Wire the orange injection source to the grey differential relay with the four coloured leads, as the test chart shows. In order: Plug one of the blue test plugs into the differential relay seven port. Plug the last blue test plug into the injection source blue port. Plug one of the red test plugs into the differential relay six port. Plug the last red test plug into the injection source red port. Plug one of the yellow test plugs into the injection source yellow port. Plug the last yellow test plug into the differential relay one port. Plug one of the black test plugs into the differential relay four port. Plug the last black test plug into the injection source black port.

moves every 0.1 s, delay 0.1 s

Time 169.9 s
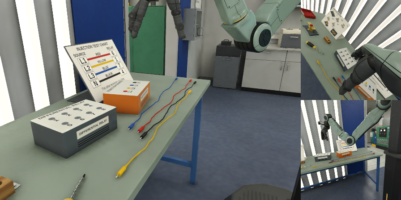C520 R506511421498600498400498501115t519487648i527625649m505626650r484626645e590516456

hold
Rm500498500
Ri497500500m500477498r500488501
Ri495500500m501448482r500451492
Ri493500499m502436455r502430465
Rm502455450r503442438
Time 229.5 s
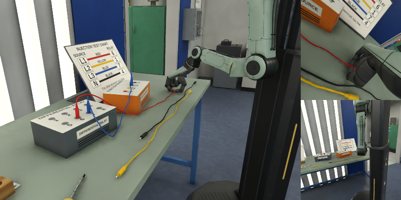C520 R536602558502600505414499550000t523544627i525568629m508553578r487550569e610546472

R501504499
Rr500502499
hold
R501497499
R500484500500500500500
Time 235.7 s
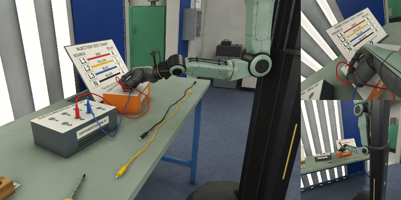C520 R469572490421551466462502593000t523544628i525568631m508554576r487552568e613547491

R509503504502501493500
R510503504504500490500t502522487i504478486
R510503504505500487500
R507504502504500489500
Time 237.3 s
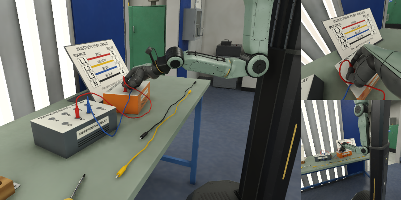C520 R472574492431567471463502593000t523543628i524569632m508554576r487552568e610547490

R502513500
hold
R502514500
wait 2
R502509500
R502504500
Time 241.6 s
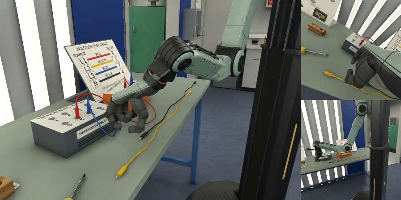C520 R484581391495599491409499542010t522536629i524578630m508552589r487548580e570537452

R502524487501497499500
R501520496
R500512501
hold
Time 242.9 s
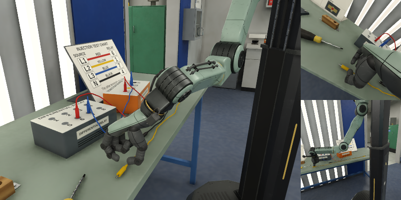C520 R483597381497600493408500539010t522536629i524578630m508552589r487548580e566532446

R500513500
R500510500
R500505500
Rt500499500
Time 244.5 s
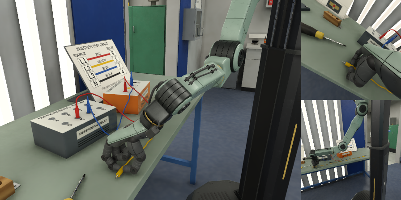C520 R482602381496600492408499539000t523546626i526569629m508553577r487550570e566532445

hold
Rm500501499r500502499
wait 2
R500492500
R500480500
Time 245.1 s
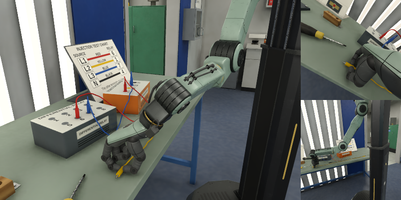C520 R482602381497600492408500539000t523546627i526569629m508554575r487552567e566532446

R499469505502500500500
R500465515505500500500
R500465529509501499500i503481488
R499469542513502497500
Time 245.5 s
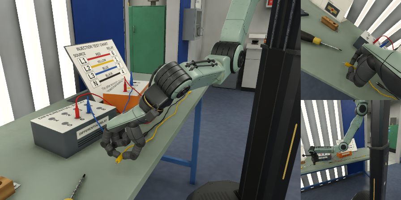C520 R482588386497600497408498539000t523546627i526569629m508554575r487552567e567534448

R499474549516502497500
R500477553517503497500
R501479554518503496500
R502480554518503496500
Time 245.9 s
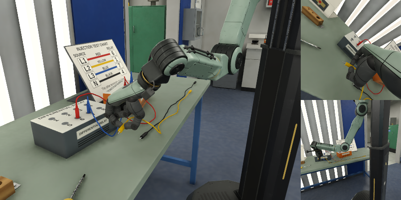C520 R482577409501598520409493541000t523546627i524569629m508554575r487552567e567536454

R501480555517503496500
R502481556517504495500
R502482556517504495500
R502482555516504495500
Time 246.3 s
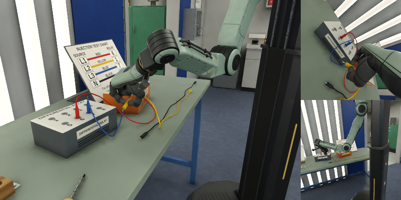C520 R483567434508590543411488543000t523546627i524569629m508554575r487552567e568538459

R504482556516504495500
R504481556516505495500
R504482556516505494500
R504483556516505493500
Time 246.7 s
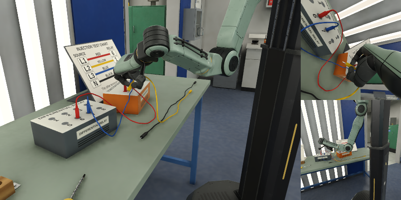C520 R485559460518578561412484546000t523546627i524569629m508554575r487552567e568540466

R504485557516506492500
R503488557515506491500
R501493556514505489500
R498500553513504489500
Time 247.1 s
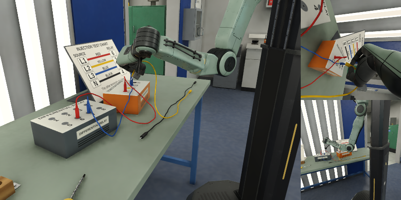C520 R487552485532560573414485550000t523546627i524569629m508554575r487552567e568542472

R493508544510502489500
R490512535507499490500
R489512525505498493500
R491510516503498495500
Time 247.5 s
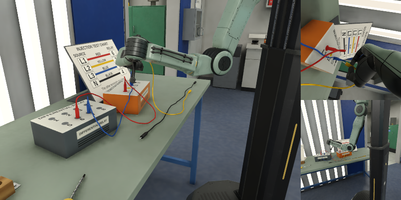C520 R484555504542544579414492550000t523546627i524569629m508554575r487552567e566542476

R495505508
R498502502501499500500
hold
R500500500
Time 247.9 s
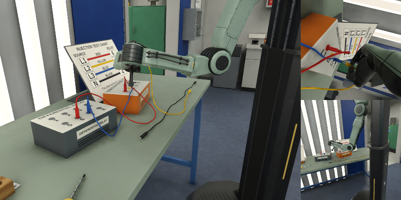C520 R482557507542540581413494549000t523546627i524569629m508554575r487552567e565541477

hold
hold
R494503503
R489506506
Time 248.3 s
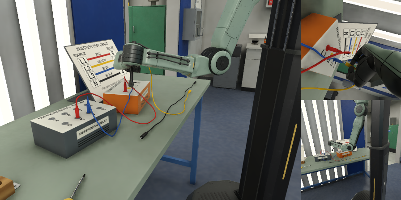C520 R481557507542541581413493548000t523546627i524569629m508554575r487552567e564541477

R489512506
R493518504
R497516502500499500500
R500512500
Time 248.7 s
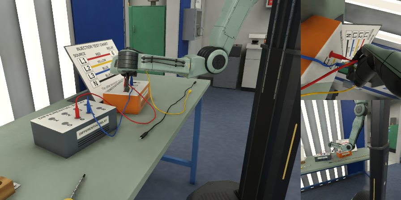C520 R477564509542540581413494548000t523546627i524569629m508554575r487552567e562540477

R501507500t503520489i504480488
hold
hold
hold
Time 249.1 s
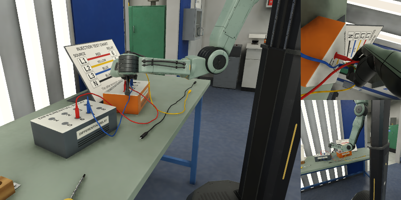C520 R477566509542540581413494548000t523546627i525569630m508554575r487552567e563541477

R500500500
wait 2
R501502500499499498500
R502504500498498496500
R502506500498498496500
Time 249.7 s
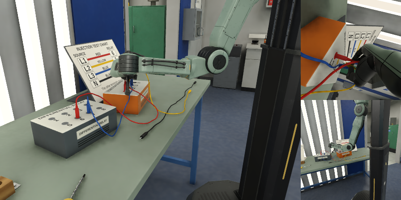C520 R478566509542540581412496547000t523546627i525569630m508554575r487552567e563541477

R501508500498499497500
R501508499
R500506499
R500504499
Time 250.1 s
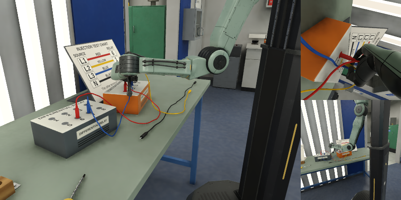C520 R478569509542541581411500546000t523546627i525569630m508554575r487552567e563541477

R499503498
R499503497
R498504496
R498504495498500501500
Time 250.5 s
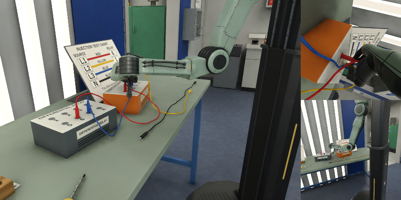C520 R478570508542541581411500546000t521546627i525569630m508554575r487552567e562540477

R498504494496500502500t505520488i504479487
R498505494495499502500
R497505493494499502500
R498506495495500502500
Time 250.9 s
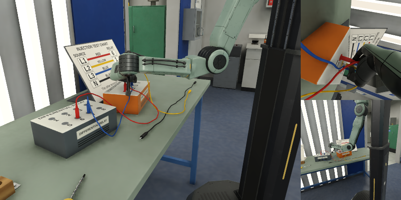C520 R477570506540547578411499546000t520546628i524569630m508554575r487552567e563541477

R500506498496500501500
R501506500
hold
R500506499
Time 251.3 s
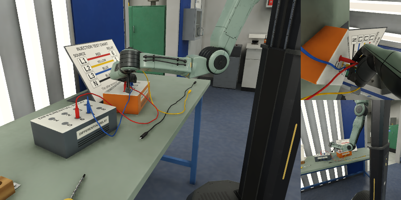C520 R477570506539552576411500546000t519546628i524569631m508554575r487552567e564541477

hold
hold
R500502499500500500500
R500498500
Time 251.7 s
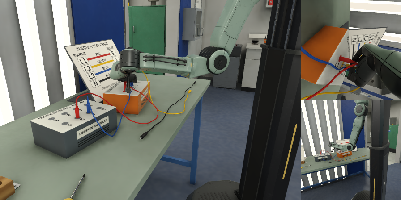C520 R477570506539552576411500546000t519546628i524569631m508554575r487552567e564541477

R500496500
R500495500500500500500
R500496501498501502500
R501497502496501504500
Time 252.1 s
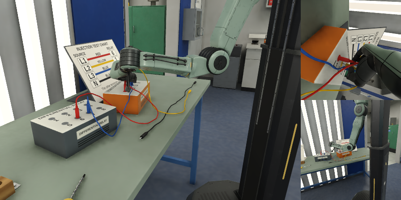C520 R477569506539552576411499546000t522546628i524569630m508554575r487552567e564541478

R502498503494501505500
R502499503493502506500
R502499503492503507500
R503499504492503508500
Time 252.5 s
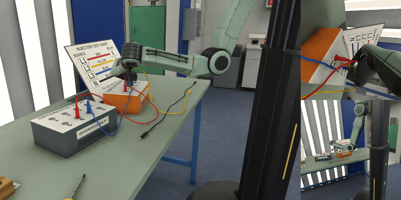C520 R477568507536563569413497549000t522546628i524569630m508554575r487552567e567542480

R503499504492502507500
R502499503493502506500
R501499502495501505500
R501500502497501503500
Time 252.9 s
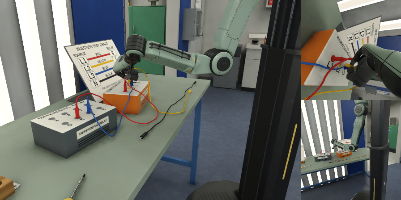C520 R478568508531574560415494552000t522546628i524569630m508554575r487552567e570543482

hold
hold
hold
hold
hold
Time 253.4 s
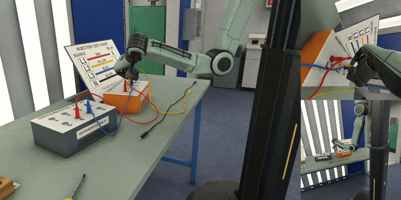C520 R478569509530575558415493553000t522546628i524569630m508554575r487552567e570544482

R501501502499498499500
R502503504498496498500
R502505505498496498500
R502507504499497498500
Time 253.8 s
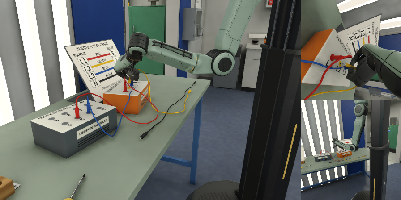C520 R479570510530576558413496549000t522546628i524569630m508554575r487552567e572544483

R501507501
R499506499
R499504498
R499502499
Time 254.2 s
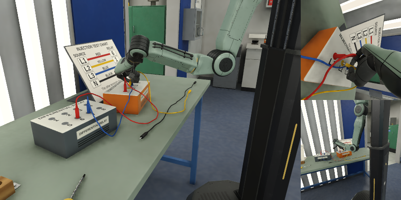C520 R479572510530575559412497548000t521546628i524569630m508554575r487552567e572544483

R499503498501500499500
R498503496504500498500
R497503494506500496500
R497503493508500495500
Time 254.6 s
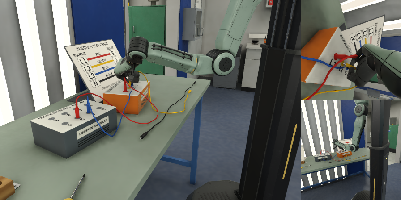C520 R479572510532571562413497548000t520546628i524569630m508554575r487552567e570544482

R497503492509499495500
R497504492509499494500
R497504492509500494500
R496504492509500495500
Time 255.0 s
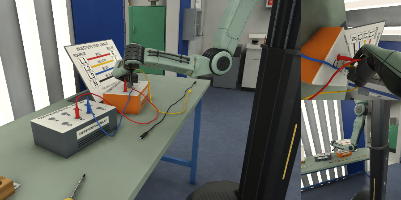C520 R478571508536560572412496548000t520546628i524569631m508554575r487552567e566542479

R496504491507500495500
R497504492505499496500
Rt505521487i505478485
hold
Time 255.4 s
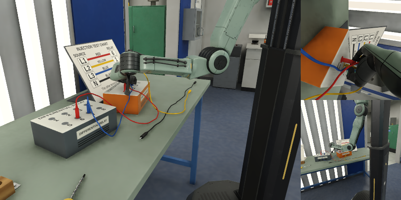C520 R477572506539551576412496547000t521546628i524569631m508554575r487552567e564541477

R500502499
hold
hold
hold
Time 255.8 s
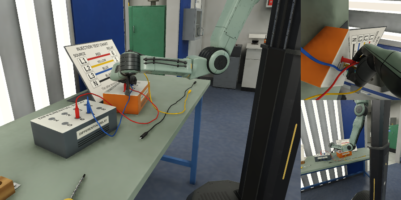C520 R477572506539552576412496547000t521546628i524569631m508554575r487552567e564541477

R500500499
R500498500
R500494500
R500490499500500501500
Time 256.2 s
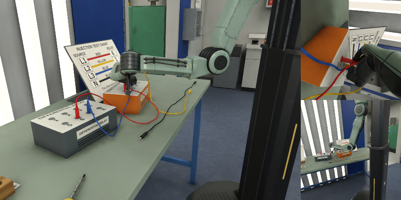C520 R477571506539551576412497547000t521545628i524569631m508554575r487552567e564541477

R499490498501501501500
R499493498502501500500
R500495499
R500496500
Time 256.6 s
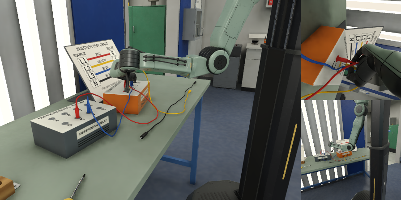C520 R477567505539550577412495548000t521545628i524569631m508554575r487552567e563541477

hold
hold
hold
hold
hold
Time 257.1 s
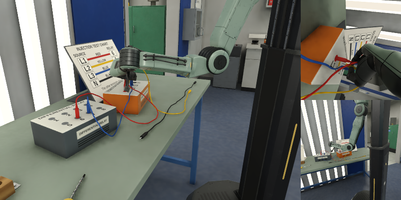C520 R477567506539550577412495548000t521545628i524569631m508554575r487552567e563541477

R500501501502500499500
R501501501503500497500
R501502500504500496500
R500503500505500496500
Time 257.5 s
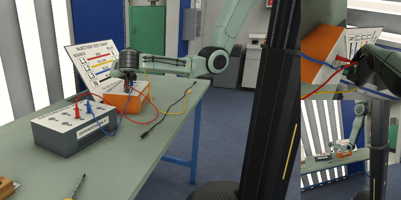C520 R477567506541546579412497548000t521545628i524569631m508554575r487552567e562540476

R500504501504499497500
R500505501503499498500
R500506500
R500505500500500500500
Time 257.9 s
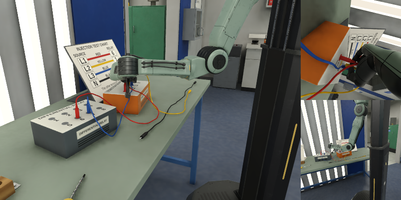C520 R477569506542540582412497547000t521545628i524569631m508554575r487552567e562540476

R500504500498500501500
R500503499497500501500
R500503499496500502500
R500503498495500503500
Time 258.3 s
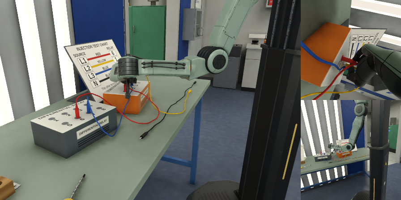C520 R477570506541544580412497547000t521546628i524569631m508554575r487552567e562540476

R499503497495500502500
R499504496496500501500
R499504496497500501500
R500503497497500501500
